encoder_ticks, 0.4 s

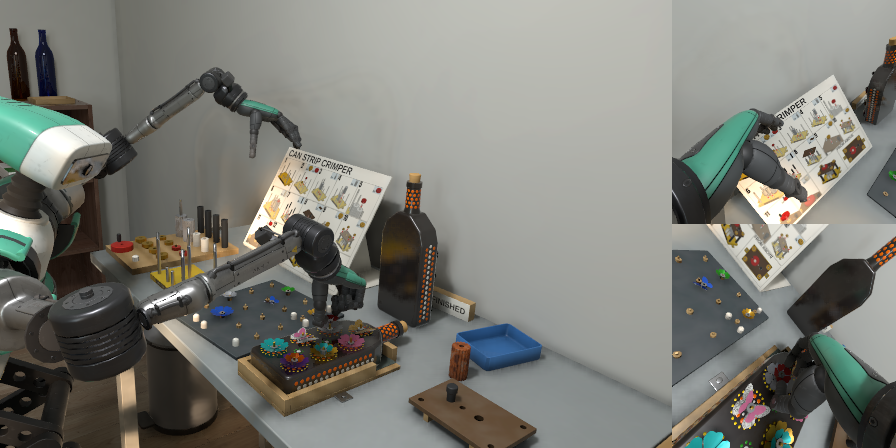R joints 126 58 -92 86 105 -64 -13, 660 -244 74, 1 0 -100, 76 65 0, 13, tips 17 26 106, 17 65 108, 7 44 70, -10 41 63, -21 39 57. L joints 141 55 -81 80 92 -75 35, 666 265 296, 20 -31 -93, -98 -4 -19, 96, tips 15 12 123, 21 -106 124, 4 -106 125, -13 -107 122, -28 -104 102. Torso joints 76. Base. Camera 354 -1146 555, 31 90 -30, 95 -31 4
3486,2704,996,3025,3239,1323,1898,13,17,26,106,17,65,108,7,44,70,-10,41,63,-21,39,57,3653,2676,1127,2961,3090,1200,2451,96,15,12,123,21,-106,124,4,-106,125,-13,-107,122,-28,-104,102,76,0,0,2048

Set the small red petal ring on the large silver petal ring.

3479,2706,995,3029,3236,1330,1898,11,17,26,106,17,64,107,7,44,70,-10,41,63,-21,39,58,3653,2676,1127,2961,3090,1200,2451,96,15,12,123,21,-106,124,4,-106,125,-13,-107,122,-28,-104,102,76,0,0,2048
